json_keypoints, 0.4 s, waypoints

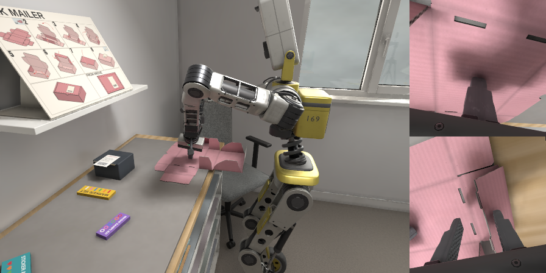R 438 -130 68, 1 10 -99, -5 -99 -10, 45. L 425 23 30, 15 -41 -90, 99 5 14, 0. Base. Camera 136 1031 543, 20 -91 -37, -98 -22 1
{"right": {"points": [437.4, -141.9, 187.3, 439.6, -97.3, 71.3, 436.4, -162.3, 64.7]}, "left": {"points": [407.0, 72.7, 137.4, 434.4, 23.5, 31.0, 414.6, 22.5, 28.3]}, "base": [0.0, 0.0, 0.000]}

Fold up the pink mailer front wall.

{"right": {"points": [508.2, -107.5, 206.6, 525.3, -71.7, 88.7, 485.2, -123.1, 85.4]}, "left": {"points": [408.9, 71.9, 123.2, 434.8, 23.6, 16.0, 414.6, 22.5, 13.5]}, "base": [0.1, -0.1, 0.000]}
